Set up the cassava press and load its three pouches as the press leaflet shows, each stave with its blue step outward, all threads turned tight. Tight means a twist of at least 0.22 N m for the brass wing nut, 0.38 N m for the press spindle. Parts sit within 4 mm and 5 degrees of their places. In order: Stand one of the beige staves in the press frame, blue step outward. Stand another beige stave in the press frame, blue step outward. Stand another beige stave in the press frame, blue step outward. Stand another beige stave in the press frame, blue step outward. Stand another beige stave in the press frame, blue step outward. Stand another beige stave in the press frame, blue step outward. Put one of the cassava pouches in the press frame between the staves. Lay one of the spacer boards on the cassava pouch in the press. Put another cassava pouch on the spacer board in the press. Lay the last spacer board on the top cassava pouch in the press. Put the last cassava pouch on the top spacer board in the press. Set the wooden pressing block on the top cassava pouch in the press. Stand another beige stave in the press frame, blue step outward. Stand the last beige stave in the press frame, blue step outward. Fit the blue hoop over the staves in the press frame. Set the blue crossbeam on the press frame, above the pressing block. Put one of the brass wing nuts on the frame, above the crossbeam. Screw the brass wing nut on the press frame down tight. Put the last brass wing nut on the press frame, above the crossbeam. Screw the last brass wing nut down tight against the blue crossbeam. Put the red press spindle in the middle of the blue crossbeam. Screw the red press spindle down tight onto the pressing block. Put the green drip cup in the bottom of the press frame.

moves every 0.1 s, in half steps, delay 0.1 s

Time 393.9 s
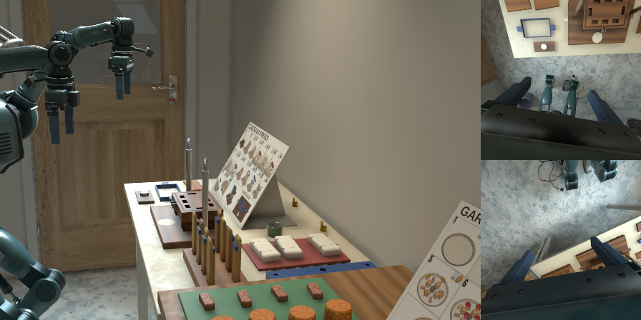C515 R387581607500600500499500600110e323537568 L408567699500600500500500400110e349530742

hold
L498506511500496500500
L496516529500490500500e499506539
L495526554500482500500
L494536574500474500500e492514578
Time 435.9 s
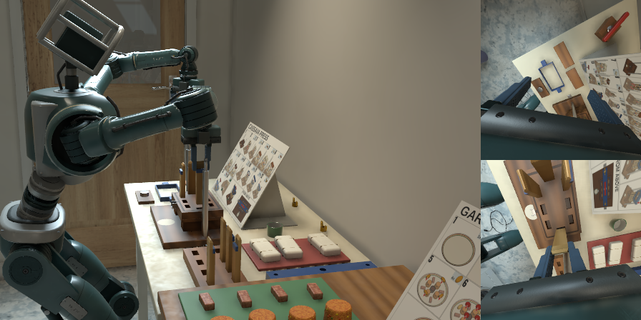C515 R476612646500600500597500525028e478554571 L456590760500600500592500460110e382549768

hold
R502508499498500501500
R502518499499500503500
R502524499
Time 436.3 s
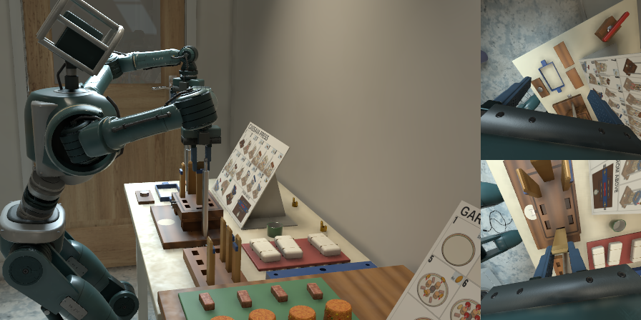C515 R476612646500600500597500526028e478554571 L456590760500600500592500460110e382549768

R502522499
R500524500
R499526498
R500524500
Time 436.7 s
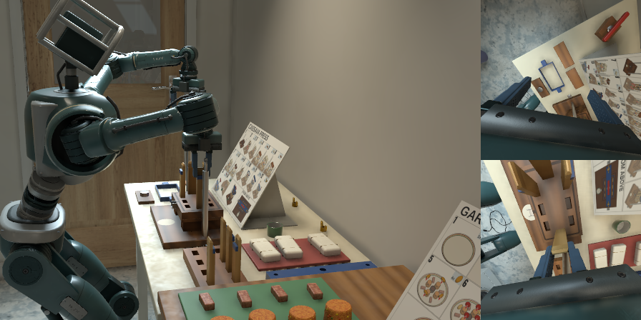C515 R476617646499600500597501526028e478557571 L456590760500600500592500460110e382549768

R500518500
R500512500
hold
hold
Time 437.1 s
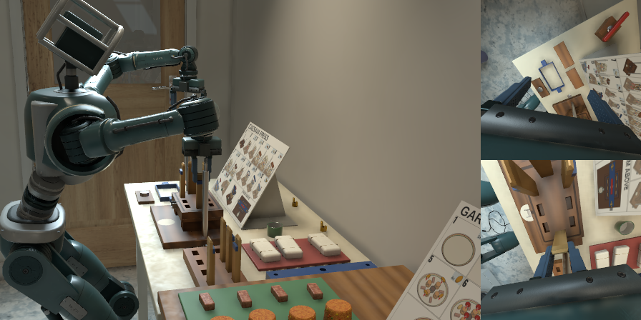C515 R476620646499600500597501526028e479559571 L456590760500600500592500460110e382549768

R500508500500500500510
R500506500500500500507
R500502500
hold
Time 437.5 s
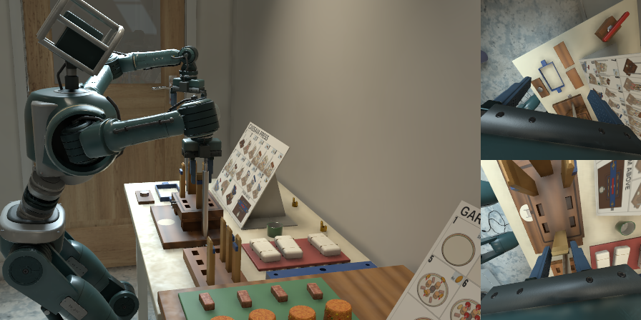C515 R476621646499600500597501526035e479559571 L456590760500600500592500460110e382549768

R500488500
R500466500
R504442492500506500500
R507420478500516500500e482462476
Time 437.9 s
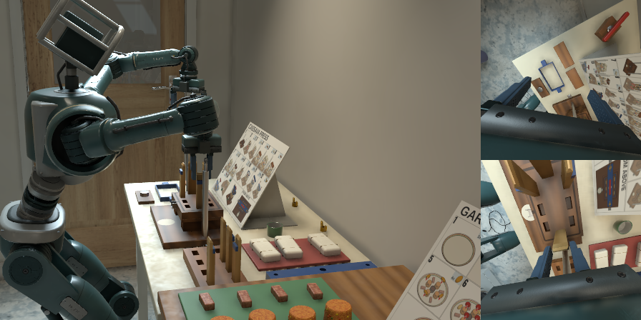C515 R477615645499600500597501525035e478556570 L456590760500600500592500460110e382549768

R514414460500532500500e473458460
R517418443500546500500
R522440428500556500508
R525466418500562500500
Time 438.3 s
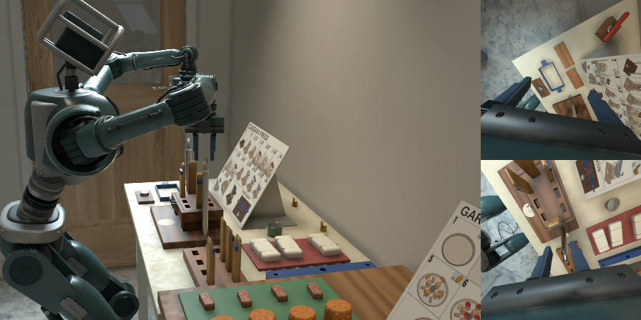C515 R480598634500600501600501495037e472550559 L456590760500600500592500460110e382549768

R526496413500566500500
R527522410498568501500
R528540412498568501500
R526552413500568500500e462532432
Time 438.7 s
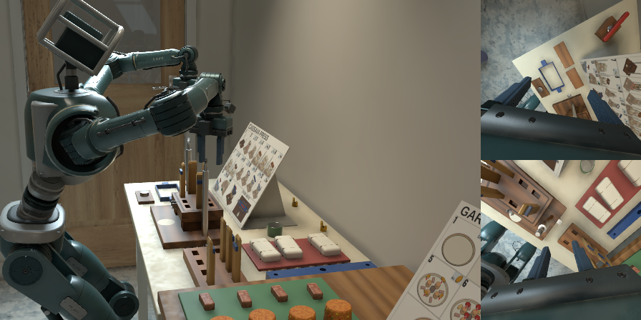C515 R486601615499600501586501448043e465554544 L456590760500600500592500460110e382549768

R524558414499566498500
R524560414499564498500
R525560418499562498500
R523558422498560501500
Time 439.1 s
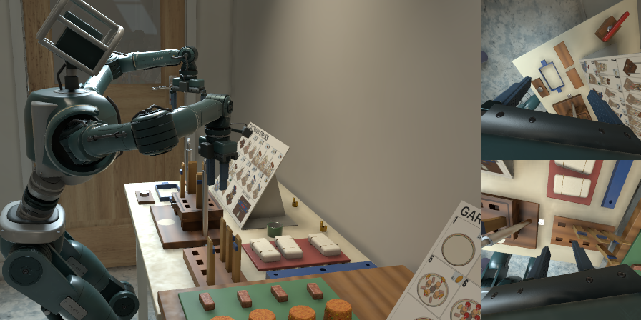C515 R491614598500600501552500415043e457563531 L456590760500600500592500460110e382549768

R517548436498550501500
R515532454499536498500
R509518474499520498500
hold
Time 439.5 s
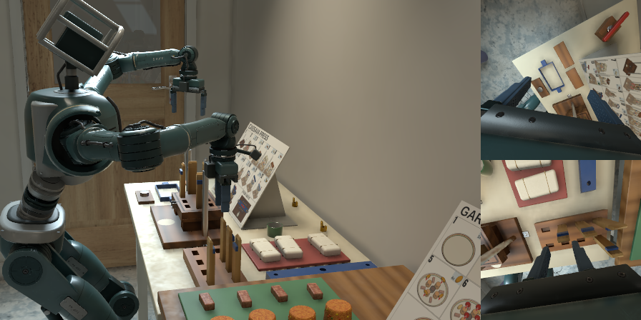C515 R494621587500600500527500404043e452568525 L456590760500600500592500460110e382549768

R501502497
R500500500500500500500
hold
R501508502
R504524499500496500500
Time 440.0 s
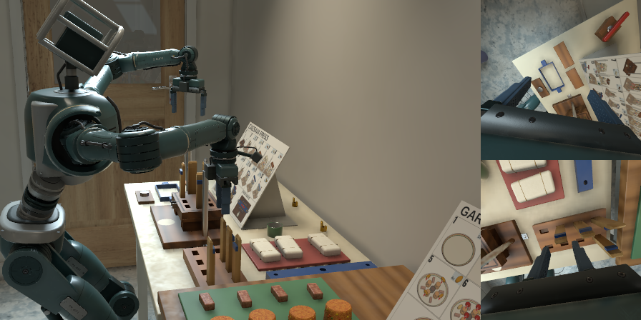C515 R494622587500600500526500403043e452568525 L456590760500600500592500460110e382549768

R504538499
R503544501
R501540502e504502502
R500534500
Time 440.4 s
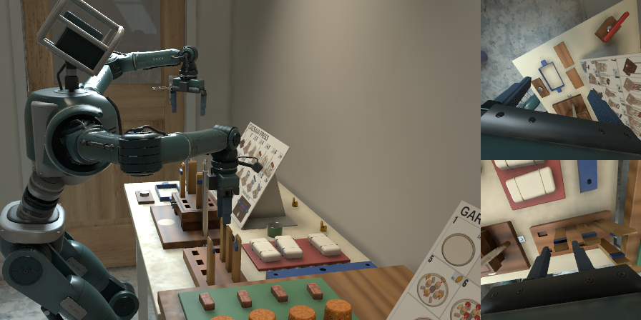C515 R495630587500600500528500404043e453570526 L456590760500600500592500460110e382549768

R500522500500500500477
R500512500
R500504500
hold
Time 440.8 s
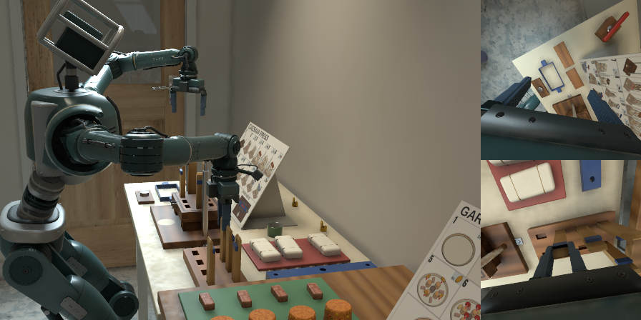C515 R495634587500600500528500404028e453570526 L456590760500600500592500460110e382549768

hold
hold
hold
R501478502500500500490
R501458509
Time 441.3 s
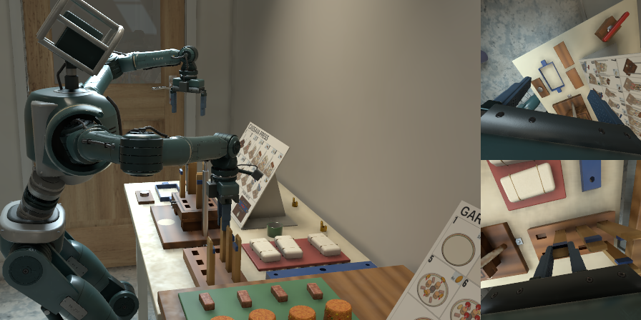C515 R495633587500600500528500404028e453570526 L456590760500600500592500460110e382549768

R508450541
R513456578
R513464599
R507468604500502500500e558458577
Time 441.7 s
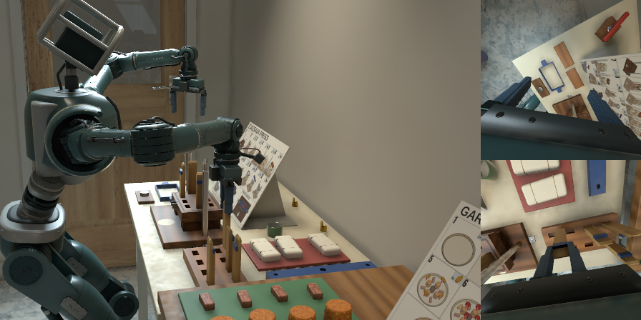C515 R497624598500600500528500404028e458566531 L456590760500600500592500460110e382549768

R498468605
R493466605
R487468607
R480470604502502499500
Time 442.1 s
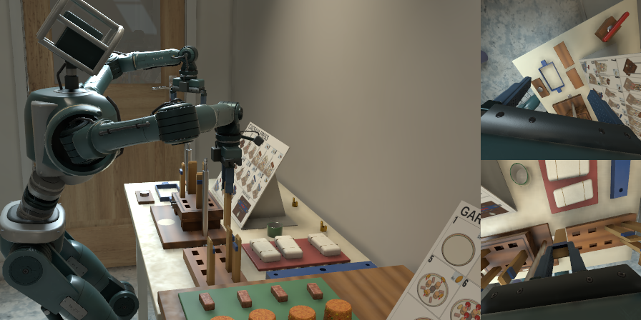C515 R496617620500600500527500404028e470558548 L456590760500600500592500460110e382549768

R472476603e526470586
R467480601
R462488595
R460494584500502500500
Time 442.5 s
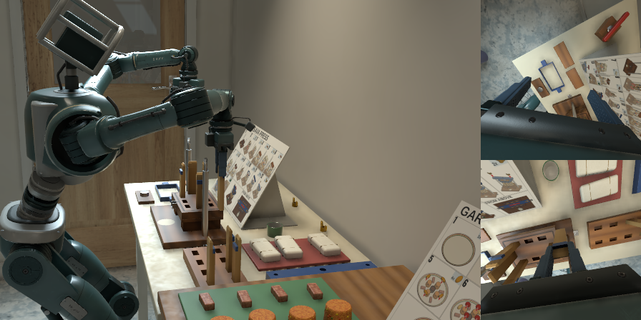C515 R489612644500600500526500404028e476551570 L456590760500600500592500460110e382549768

R467498565
R477500544
R489500519
hold
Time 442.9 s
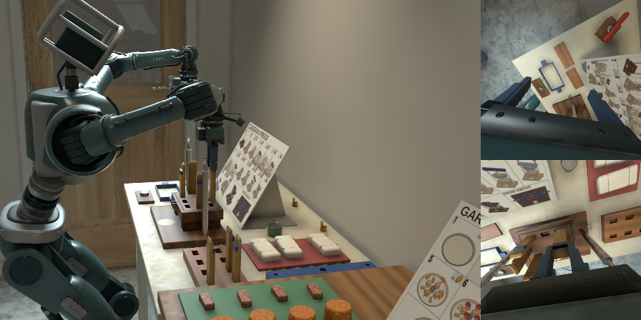C515 R483612654500600500525500403028e477550580 L456590760500600500592500460110e382549768

R500500500
hold
hold
R498508501
R497516502501498502500
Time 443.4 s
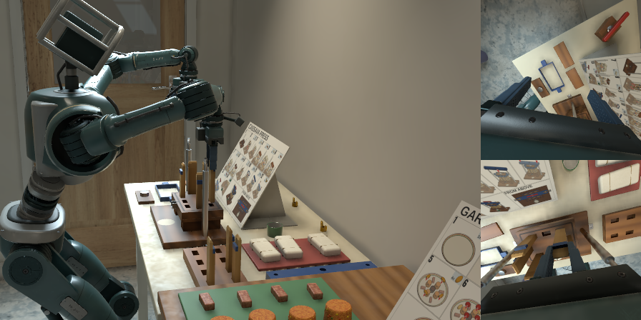C515 R483612654500600500525500403028e478550580 L456590760500600500592500460110e382549768

R497522502
R500522500
R500522500
R500524500
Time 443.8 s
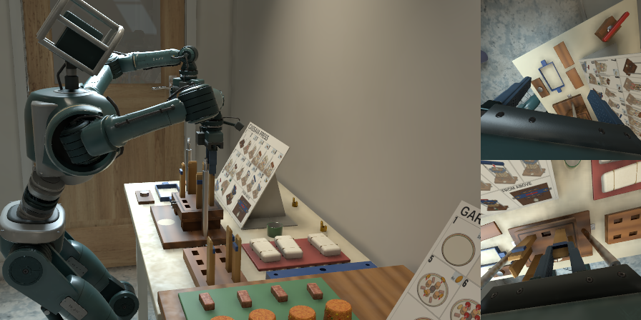C515 R483616655499600500526501403028e478553580 L456590760500600500592500460110e382549768

R500524500
R500520500
hold
hold
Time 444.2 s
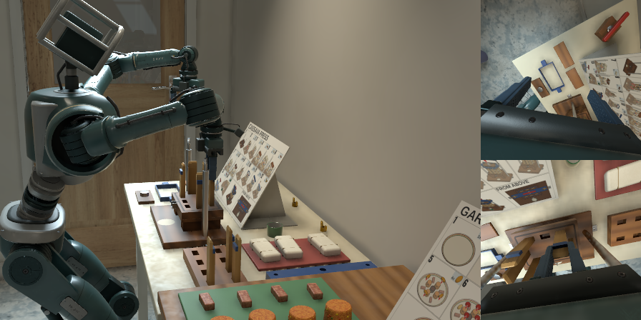C515 R483620655499600500526501403028e479554580 L456590760500600500592500460110e382549768

R500504500
hold
R500504500500500500510
R500504500500500500508
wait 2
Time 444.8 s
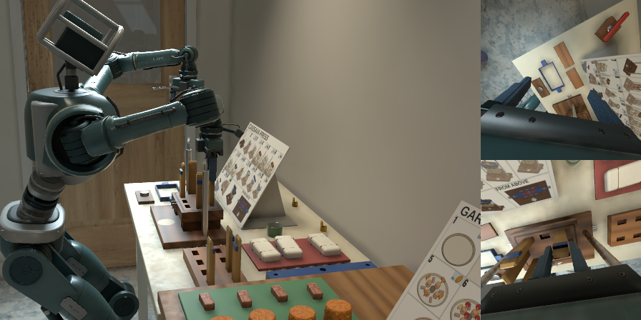C515 R483621655499600500526500403036e479554581 L456590760500600500592500460110e382549768

R500496500
R500476500
R502454496
R506436472e485468469
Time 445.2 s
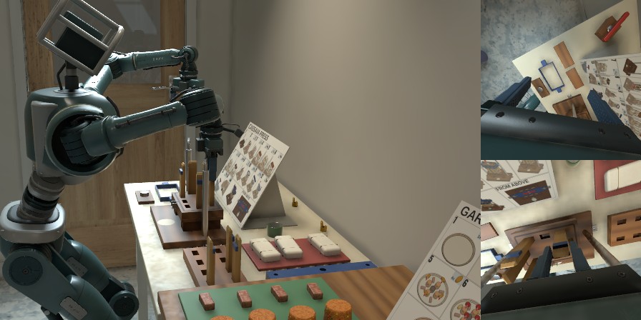C515 R483617655499600501526501404036e478552580 L456590760500600500592500460110e382549768

R511432445
R516434422
R518442411498500501507
R520454403
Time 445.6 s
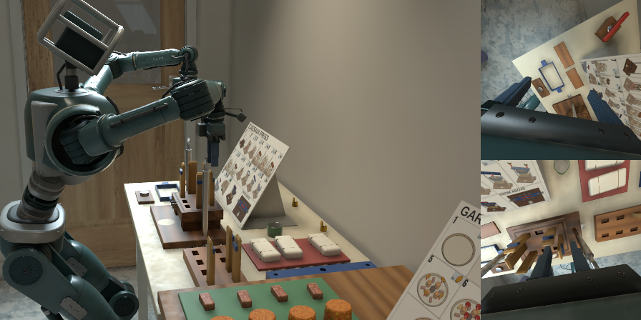C515 R486604642500600501526501404036e474548566 L456590760500600500592500460110e382549768

R520468396
R520490393
R520510393
R521526395e459534417
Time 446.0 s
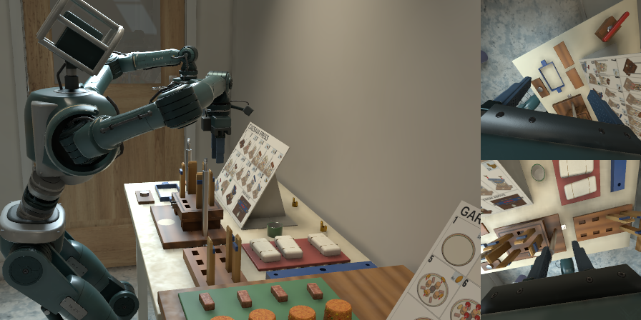C515 R490599620500600501526501404043e467552547 L456590760500600500592500460110e382549768

R521536395e456538423
R521538397e454542427
R519540399e454546434
R519540399e451542441
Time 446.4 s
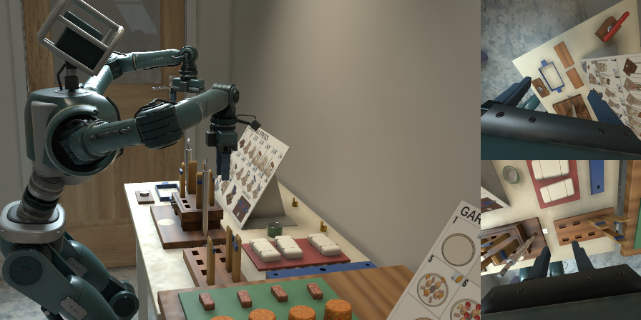C515 R494605601500600500526500403043e460559535 L456590760500600500592500460110e382549768

R521540397500498500500
R521540397
R521540397
R521538405
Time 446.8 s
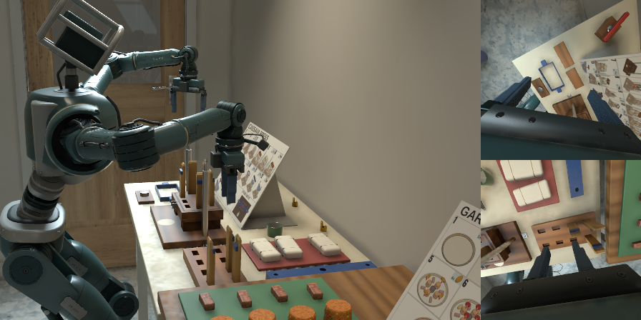C515 R498615577499600501527501404043e447570521 L456590760500600500592500460110e382549768

R519534413
R513526433
R509516456
R504508481499500498500
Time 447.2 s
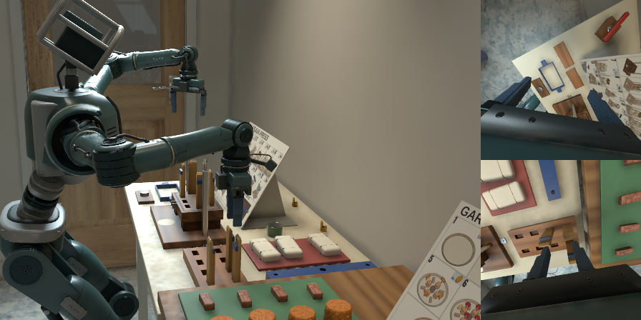C515 R501621561499600501527501404043e441574518 L456590760500600500592500460110e382549768

hold
hold
hold
hold
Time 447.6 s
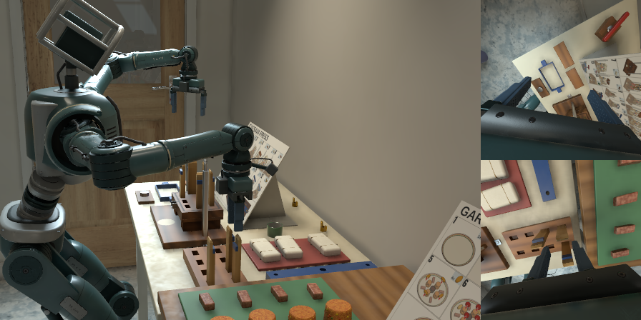C515 R502622559500600500527500404043e440574517 L456590760500600500592500460110e382549768

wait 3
R503516498
R506532494
R504544495
R502544499
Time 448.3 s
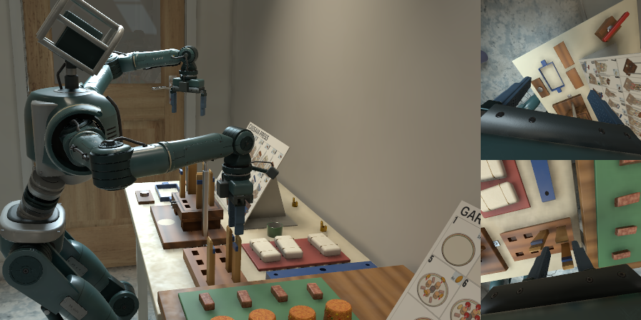C515 R503626558500600500527500404043e440575517 L456590760500600500592500460110e382549768

R500538500
R500528500500500500477
R500518500
hold
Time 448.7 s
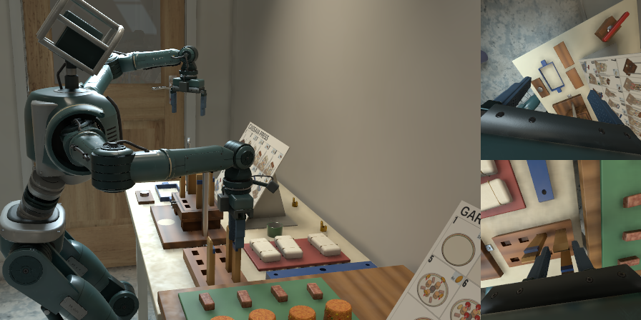C515 R503633558500600500527500404040e440576517 L456590760500600500592500460110e382549768

hold
R500500500
hold
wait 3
R500478500
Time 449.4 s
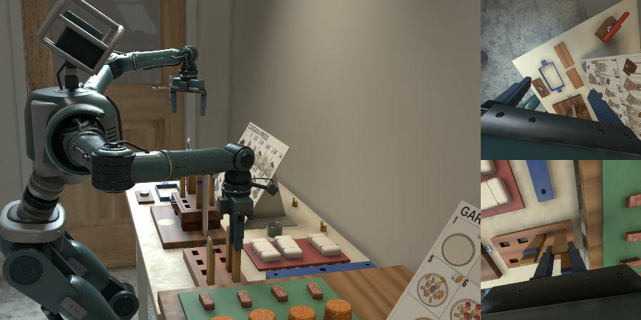C515 R503634558500600500527500404028e440576517 L456590760500600500592500460110e382549768

R500452500
R496424505
R491406511
R487396516
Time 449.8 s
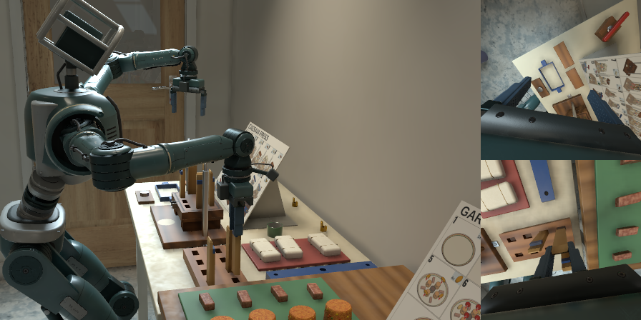C515 R502620559500600500526500404028e440574517 L456590760500600500592500460110e382549768

R482394519498502501500e511470509
R472400530
R464410543
R450442562
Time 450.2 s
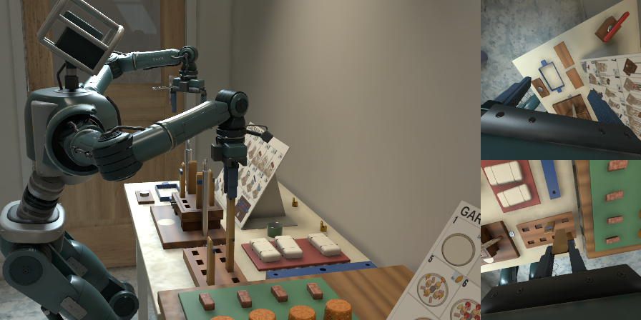C515 R496599565500600500526500403028e443568519 L456590760500600500592500460110e382549768

R440470576
R437496585
R440510590
R443518595e528470524
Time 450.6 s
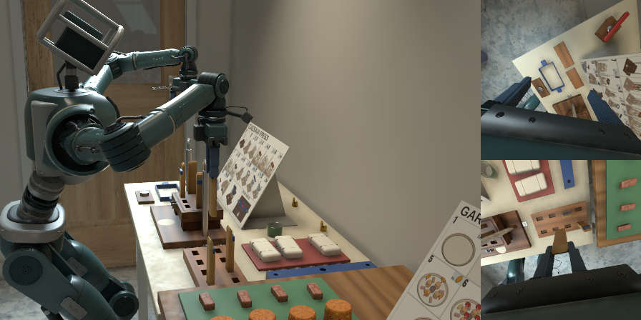C515 R484596582500600499526499403028e447565523 L456590760500600500592500460110e382549768

R447520598e537466533
R453520599e544462545
R457522601e549458556
R461522603
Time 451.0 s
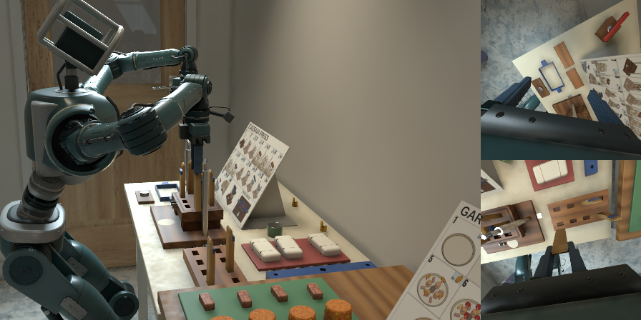C515 R474600603500600499526499403028e456556532 L456590760500600500592500460110e382549768

R466522604
R472522605
R475520608e551464598
R481520609e545468604
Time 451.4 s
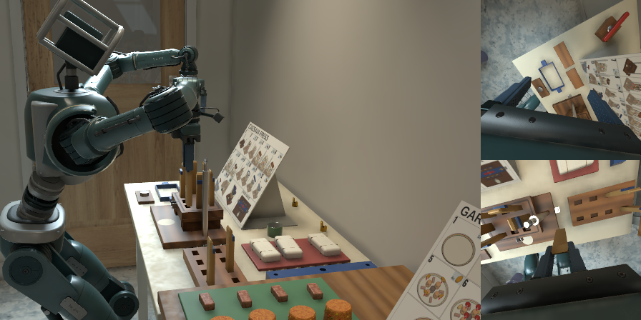C515 R468603622500600499526499404028e464550545 L456590760500600500592500460110e382549768

R485520608e539476609
R492522606e533486608
R495524594
R498528566
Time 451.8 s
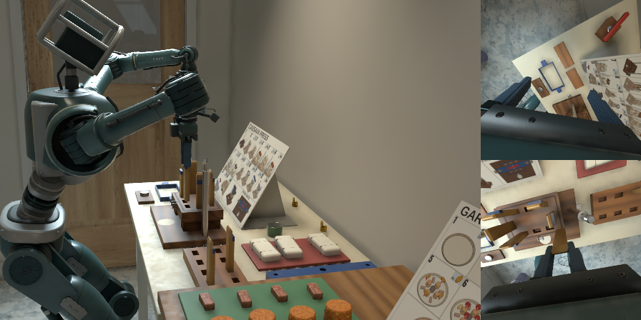C515 R465608645500600499526499404028e474544572 L456590760500600500592500460110e382549768

R500528536
R501518516
R502508506502500499500
hold
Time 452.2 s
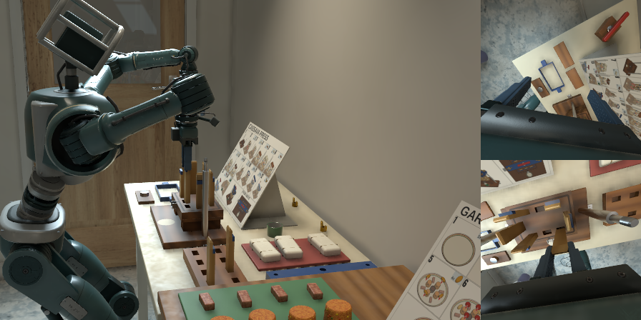C515 R465611650500600500526500403028e475546577 L456590760500600500592500460110e382549768

hold
R501508497501500502500
R502518496502500503500
R502522496
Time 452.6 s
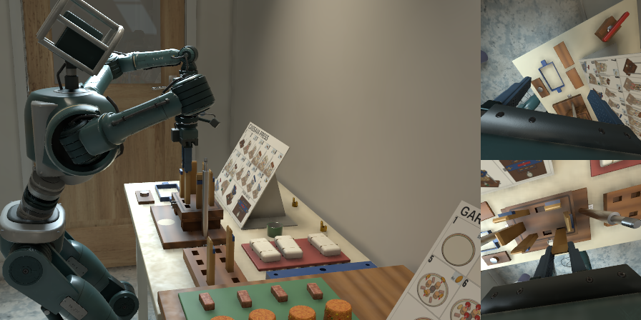C515 R465613650499600501526501404028e476547576 L456590760500600500592500460110e382549768

R501522497
R500522500
R500524500
R500524500
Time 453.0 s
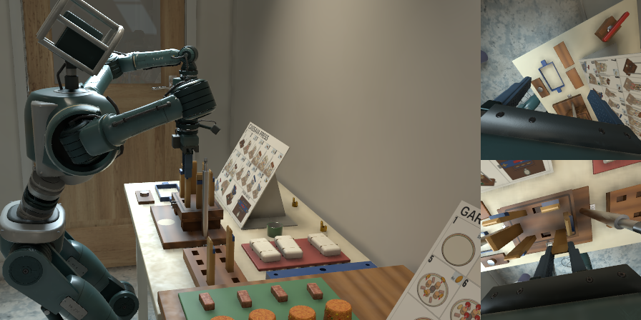C515 R465618650499600501526501403028e477549577 L456590760500600500592500460110e382549768

R500520500
R500510500
hold
hold
R500506500501500502510
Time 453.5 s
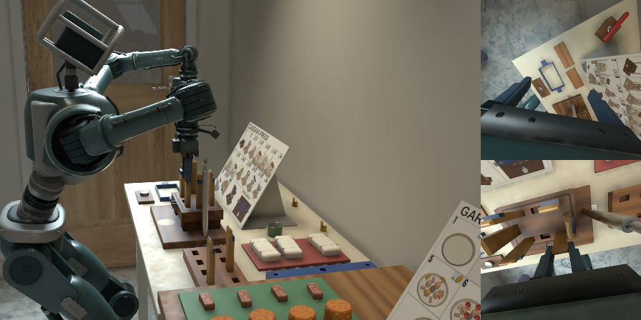C515 R465620650499600501526501403028e477550577 L456590760500600500592500460110e382549768

R500506500501500502508
R500504500
hold
R500486500
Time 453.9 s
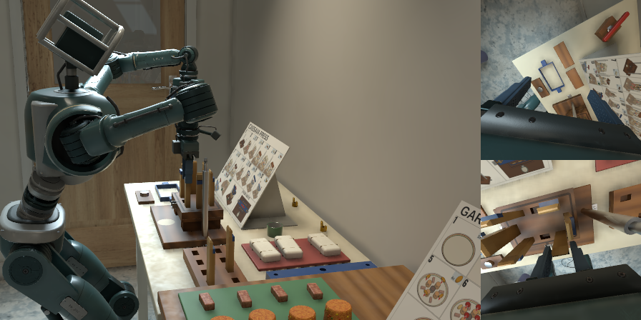C515 R465621650498600501526502403036e477551577 L456590760500600500592500460110e382549768

R500468500
R506442498499498498500
R512422492499490498500
R525412483500480500500
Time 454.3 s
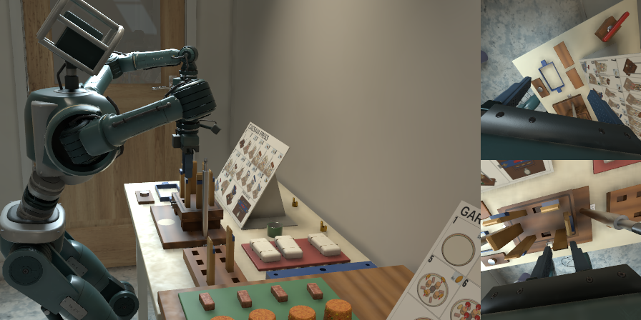C515 R466612649499600501527501404036e475547575 L456590760500600500592500460110e382549768

R541414471500466500500
R559428458500454500525
R572450450499444498500e491508458
R579476445497438499500e496518457
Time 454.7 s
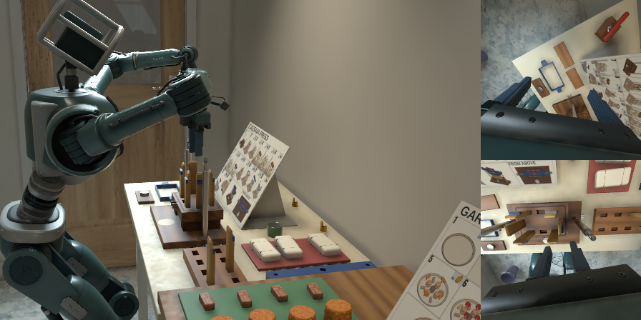C515 R474597644499600501548502412038e473546568 L456590760500600500592500460110e382549768

R579496442497434499500e499528460
R578520444500434500500e502536463
R574542446499438498500
R566562451499444498500
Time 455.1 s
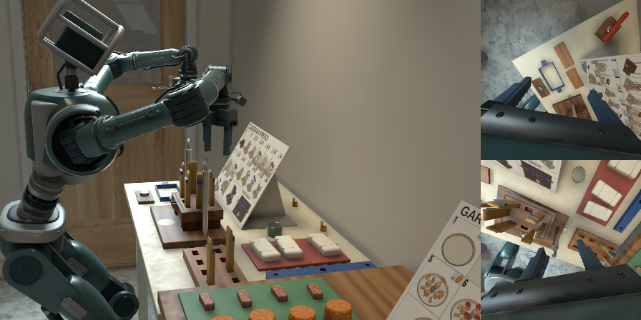C515 R492597630499600501585502447061e473553558 L456590760500600500592500460110e382549768

R559576458499452498500
R552586463500458500500
R547590466500460500500
R546590467499462498500
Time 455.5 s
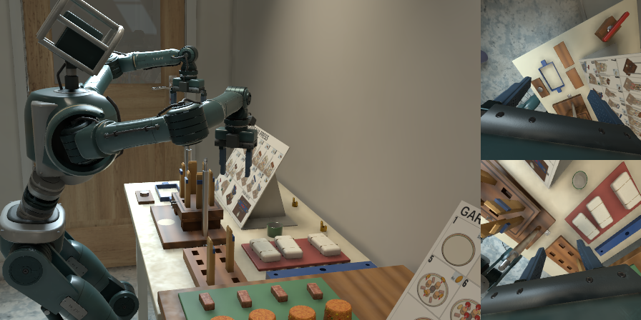C515 R504613622499600500598501478061e474563553 L456590760500600500592500460110e382549768

R546588467499462498500
R547590466500462500500
R546588467502462499500
R544586468502464499500e502530499
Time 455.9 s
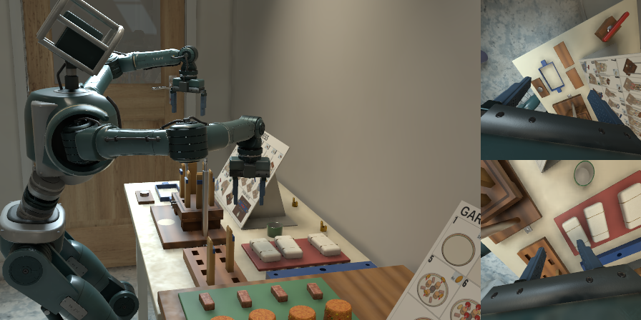C515 R513630616499600500600501502061e475570552 L456590760500600500592500460110e382549768

R541578471499466498500
R534562475499472498500
R523544484502480499500
R513526491502488499500
